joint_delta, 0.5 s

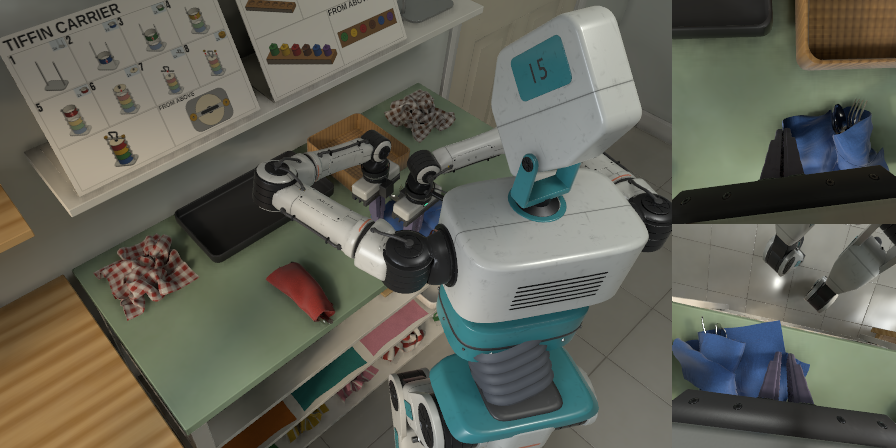R joints 89 -6 -100 90 -93 80 -117, 357 107 794, 4 1 -100, -54 84 -1, 11. L joints 94 45 -105 107 92 -73 -84, 435 174 798, 0 -9 -100, 56 -83 7, 2. Torso joints 287. Base. Camera -576 505 1942, 66 -14 -74, -21 -98 0

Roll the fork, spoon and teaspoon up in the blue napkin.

R498502497500499500498497 L497499497496500499498498 B500500500
